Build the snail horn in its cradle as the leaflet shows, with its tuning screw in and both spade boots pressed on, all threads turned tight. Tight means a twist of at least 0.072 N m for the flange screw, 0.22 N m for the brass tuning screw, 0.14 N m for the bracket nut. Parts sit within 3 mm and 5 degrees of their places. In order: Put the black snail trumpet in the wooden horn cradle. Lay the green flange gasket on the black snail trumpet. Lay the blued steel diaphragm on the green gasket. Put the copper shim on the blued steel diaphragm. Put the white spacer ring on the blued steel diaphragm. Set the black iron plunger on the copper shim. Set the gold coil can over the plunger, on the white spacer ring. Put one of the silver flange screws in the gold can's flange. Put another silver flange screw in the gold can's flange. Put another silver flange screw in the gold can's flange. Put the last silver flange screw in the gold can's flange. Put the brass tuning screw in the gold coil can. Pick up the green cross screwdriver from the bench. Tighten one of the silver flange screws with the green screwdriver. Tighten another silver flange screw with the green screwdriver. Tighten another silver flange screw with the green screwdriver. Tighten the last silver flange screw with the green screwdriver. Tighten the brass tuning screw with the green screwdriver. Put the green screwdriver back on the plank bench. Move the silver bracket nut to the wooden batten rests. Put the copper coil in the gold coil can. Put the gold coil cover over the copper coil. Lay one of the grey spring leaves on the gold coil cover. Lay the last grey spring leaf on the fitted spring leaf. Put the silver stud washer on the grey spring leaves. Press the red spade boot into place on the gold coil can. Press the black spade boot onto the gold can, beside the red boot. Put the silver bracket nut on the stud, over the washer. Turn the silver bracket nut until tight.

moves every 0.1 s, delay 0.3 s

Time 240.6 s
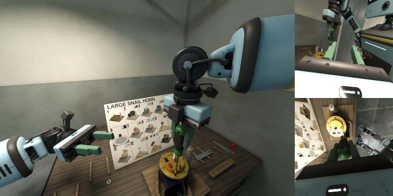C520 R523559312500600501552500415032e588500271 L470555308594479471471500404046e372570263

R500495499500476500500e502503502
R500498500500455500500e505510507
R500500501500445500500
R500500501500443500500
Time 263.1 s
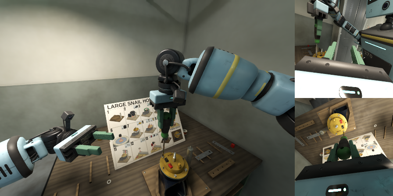C520 R515559331500600500405500468032e578524289 L470555308594479471471500404046e372571263

R500503500499560500500e500492496
R500503500500560500500
R500503500500560500500
R500503500499560500500e498491496
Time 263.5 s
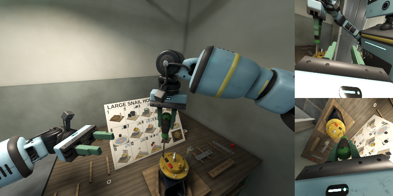C520 R516559331499600500405499531032e578522289 L470555309594479471471500404046e372571263

R501503500499557499500
R500503500499555499500
R501503500499556499500
R501503500499558499500
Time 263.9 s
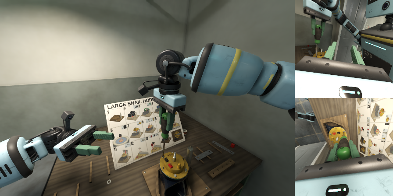C520 R515559331499600501464499593032e578517287 L470555308594479471471500404046e372571263

R501503500499560499500
R500503499499561499500
R500503499499561499500
R501503499499561499500
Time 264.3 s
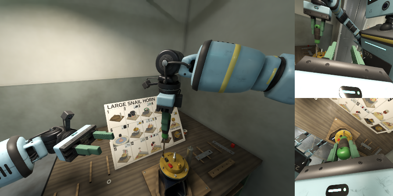C520 R515559331499600501544500590032e577514285 L470555308594479471471500404046e372570263

R501503500498560500500e494488494
R500503500498560500500
R500503499498561499500
R500503499499560499500
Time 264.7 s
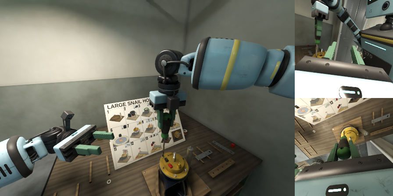C520 R515559331500600501598500520032e576510283 L470555308594479471471500404046e372570263

R500503499499560500500
R500503499498560500500
R500501499498540500500
R499498499499512499500
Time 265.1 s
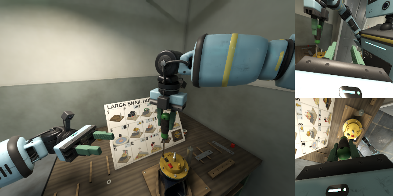C520 R516559331499600501578501437032e574505280 L470555309594479471471500404046e372571263

R499496499499499499500
R500493499499497500500e501504503
R500495500500482500500
R501498501500460500500
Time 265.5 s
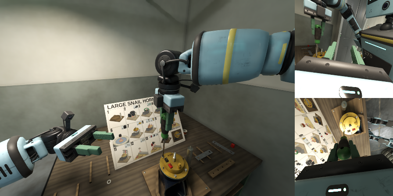C520 R515559331500600500532500405032e572502278 L470555308594479471471500404046e372571263

R500499500500447500500
R500500500500443500500
R500500500501443500500
R501500500500444500500
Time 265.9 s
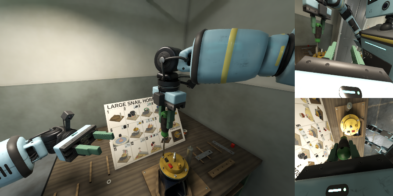C520 R515557331500600499559499419032e573505280 L470555308594480471471500404046e372570263

R501500500500443500500e503508505
R500500500500443500500
R499499500501442500500
R500500500500442500500
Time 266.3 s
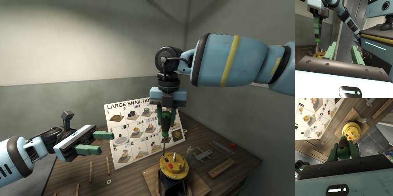C520 R516557331500600500600500491032e575510283 L470555308594480471471500404046e372570263

R500500500500443500500
R501500500500443500500e502508504
R500500500500444500500
R500500500500443500500
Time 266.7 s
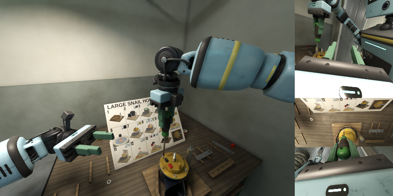C520 R516557331500600500572500569032e576515285 L470555308594480471471500404046e372571263

R500500500500442500500
R500500500500442500500e500506503
R500500500501443500500
R500500500501443500500
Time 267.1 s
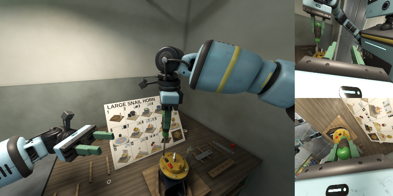C520 R516557331500600500496500600032e577519287 L470555308594480471471500404046e372571263

R500500500500443500500
R500500500500443499500
R500500500500443499500e498504502
R499500500500443500500
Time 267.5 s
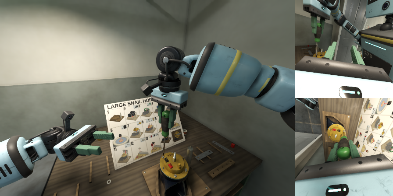C520 R516557331500600501421499562032e578522289 L470555308594480471471500404046e372571263

R500500500500460500500
R500500500500483500500
hold
hold
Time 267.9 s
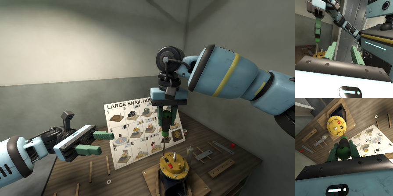C520 R516557331499600500404499474032e577525290 L470555308594479471471500404046e372571263

R500501500e501496498
R500502500e501495498
R500505499e503496498
R500508499500503500500e503499499
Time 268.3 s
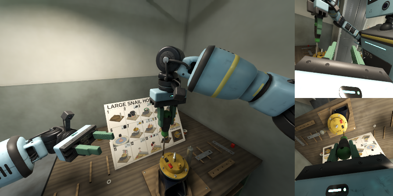C520 R515557331500600500406500466032e577525290 L470555308594479471471500404046e372571263

R500506500500517500500e502497498
R500503500500533500500
R500503500499547500500
R500503501499556500500
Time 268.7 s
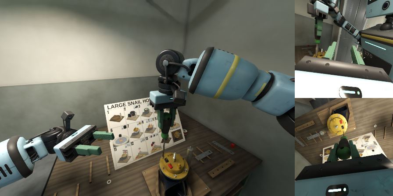C520 R515559331500600500405500468032e578524289 L470555309594480471471500404046e372571263

R500503500499559500500e499492497
R500503500499560499500
R500503500499560499500
R500503500499560500500e498490496
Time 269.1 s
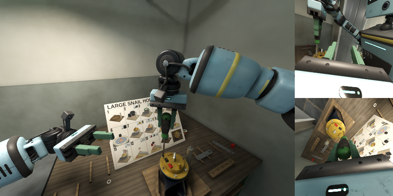C520 R515559331499600500409499542032e578520288 L470555308594480471471500404046e372570263

R501503500499558500500
R501503499499555499500
R500503499499555499500
R500503499499558499500
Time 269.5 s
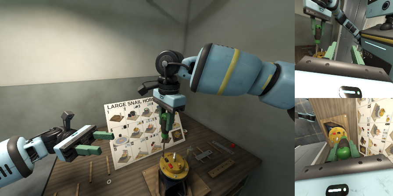C520 R515559331499600500464499593032e578517287 L470555309594479471471500404046e372571263

R500503500499560500500
R500503500498560500500
R500503499498560500500
R500503499499561500500
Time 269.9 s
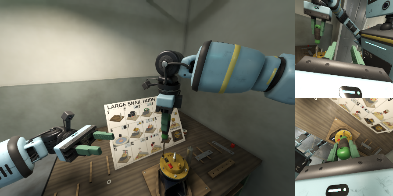C520 R515560331500600501545499589032e577514285 L470555309594479471471500404046e372571263

R500503499499561500500e494489494
R500503499498560500500
R499503499498560500500
R499503499498560500500e491488493
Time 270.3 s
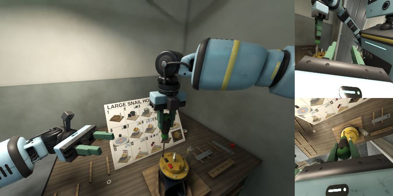C520 R515560331499600501598500521032e576510283 L470555309594479471471500404046e372571263

R500504500498560500500
R500504499499560500500
R499501499499541500500
R499499500499512500500
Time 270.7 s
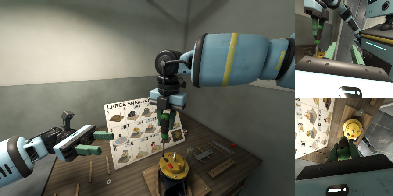C520 R515559331500600501577501437032e573505279 L470555308594480471471500404046e372570263

R500496500499498500500e501504504
R500493500499497500500e504505503
R500494500500483500500e504506504
R500498500500460500500e506509506
